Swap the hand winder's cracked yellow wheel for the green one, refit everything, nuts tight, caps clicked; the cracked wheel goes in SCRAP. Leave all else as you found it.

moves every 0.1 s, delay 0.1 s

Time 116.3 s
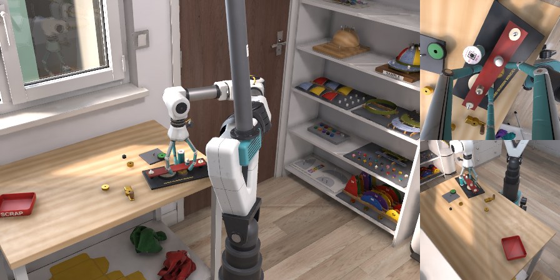C530 R468766656499600503538504408068t500473702i539526700m461526700e546696697

R501489499
R500487499
R500486498
R500485498
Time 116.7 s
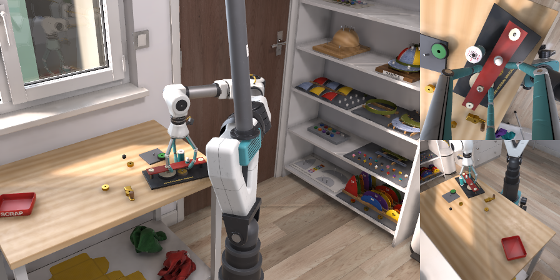C530 R468763656499600503538504408068t500473702i539526700m461526700e546695697

R500485498
R500485499
R500489499
hold
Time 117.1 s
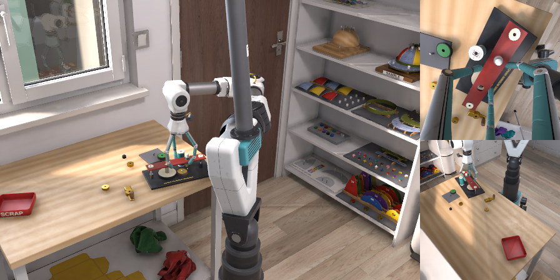C530 R468758656498600503538504408068t500473702i539526700m461526700e545694698

hold
hold
R492484498500497500500
R482471497500494500500
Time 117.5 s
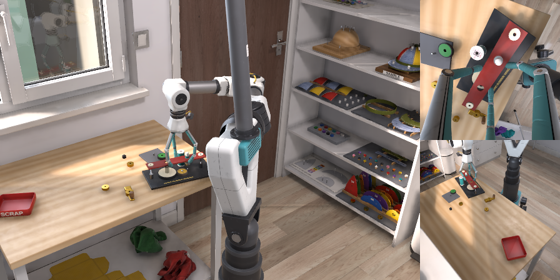C530 R468757656499600503539504408068t500473702i539526700m461526700e545694698

R465469496500488500500
R453478495500483500500
R444487494501480500500e446504497
R441493494501478501500
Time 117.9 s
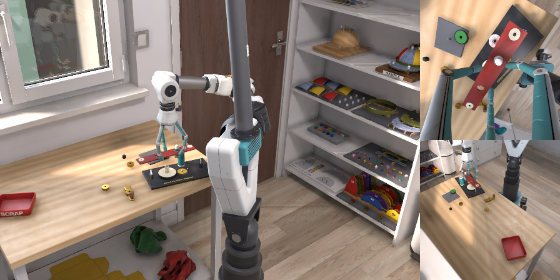C530 R456748655498600503552503415068t500473702i539526700m461526700e533695698

R442501494501478501500
R443510495501479501500
R445517495501480501500
R445521495501480502500
